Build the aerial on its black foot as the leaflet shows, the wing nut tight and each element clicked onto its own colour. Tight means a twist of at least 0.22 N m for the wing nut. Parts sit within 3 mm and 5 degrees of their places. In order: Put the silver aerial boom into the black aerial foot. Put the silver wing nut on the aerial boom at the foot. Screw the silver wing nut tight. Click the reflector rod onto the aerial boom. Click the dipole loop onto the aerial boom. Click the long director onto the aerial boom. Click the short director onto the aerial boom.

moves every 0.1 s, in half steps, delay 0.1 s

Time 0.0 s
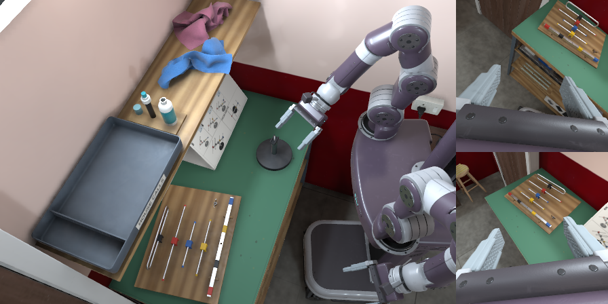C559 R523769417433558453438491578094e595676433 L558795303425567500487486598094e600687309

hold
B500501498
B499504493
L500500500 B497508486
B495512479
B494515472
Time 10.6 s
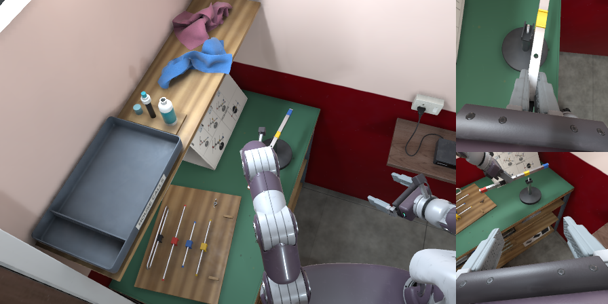C559 R587770369452558566576491564094e606676297 L509824437527583549588500452014e499720367

L537518559503504497500
L525524540501504499500
L514522523
hold
hold
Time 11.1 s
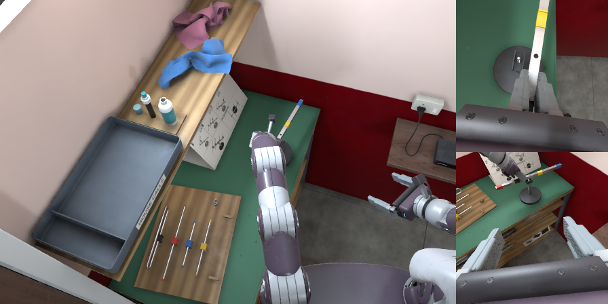C559 R587769369452558566576491564094e606676297 L518829451530582548586499449014e504732374

hold
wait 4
L500498497
hold
hold
L487500504501500501500
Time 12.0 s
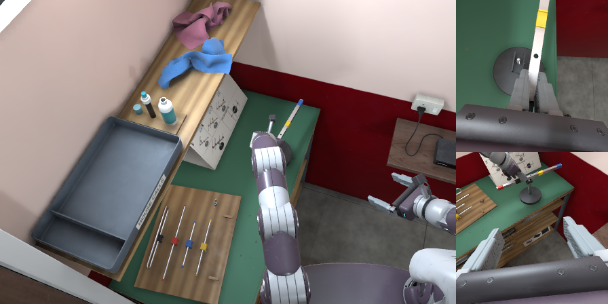C559 R587770369452558566576491564094e606676297 L518830451530582549586499449014e504733374

L476502509501502501500
L472502511
L476502509
L483506505501500501500
L491510503
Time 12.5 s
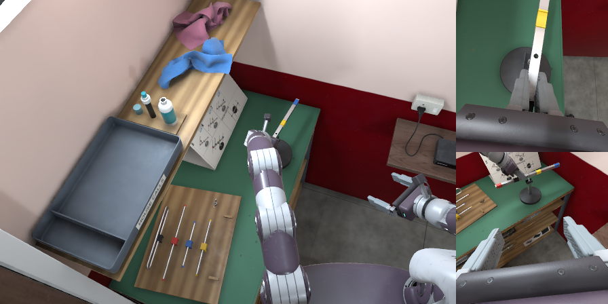C559 R587770369452558566576491564094e606676297 L513831453530582549585500448014e501736374

hold
L500500497500500500500
hold
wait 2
L501498499
L501500499500502500500
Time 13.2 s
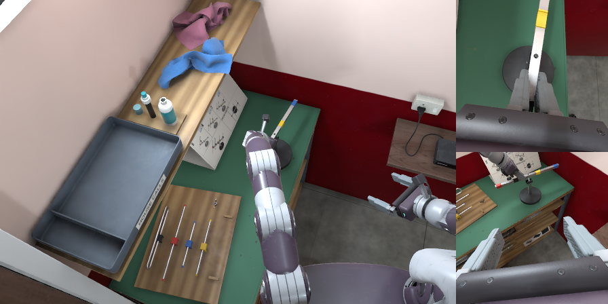C559 R587770369452558566576491564094e606676297 L512833454529582549585501448014e500738375

L501504499
L500506500
L499508499
L500510497
L500510497
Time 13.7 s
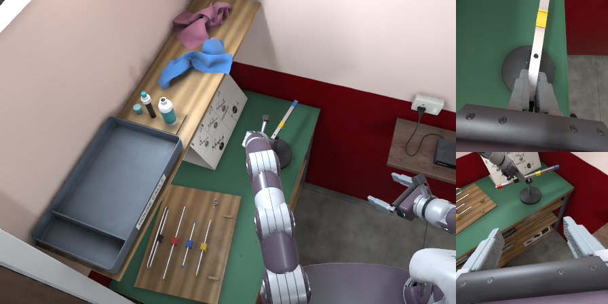C559 R587770369452558566576491564094e606676297 L512835454530582548585501447014e500739375

L501508499
L500508497
L500510497
L500510497
L501508499
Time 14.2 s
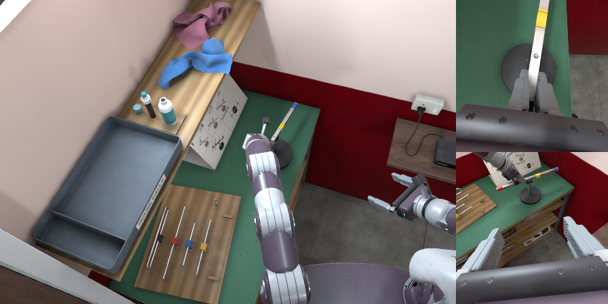C559 R587770369452558566576491564094e606676297 L512838454530582548585501447014e500742375

L501508499
L500508497
L500510497
L500510497
hold
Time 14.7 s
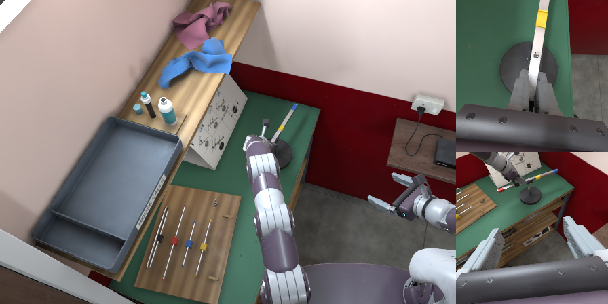C559 R587769368452558566576491564094e606676297 L512841454530582549585501447014e500745376

L500496497
hold
hold
L500498497
hold
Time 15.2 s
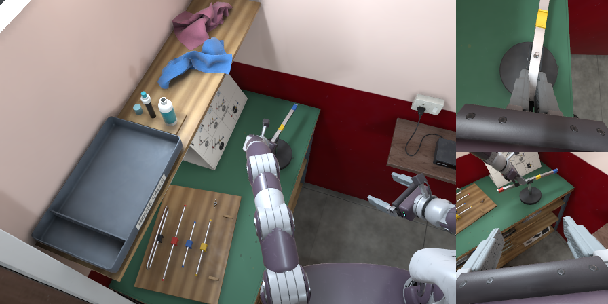C559 R587770369452558566576491564094e606676297 L512840454530582548585500447014e500745376

hold
L500498497500500500526
hold
hold
hold
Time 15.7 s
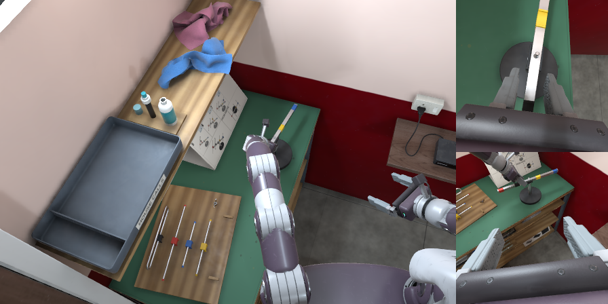C559 R587770369452558566576491564094e606676297 L512840454530582548585501447040e500745376

L499490496
L493470490500498500500
L479454478500496500500
L457448461500494500500
L434456444500490500500
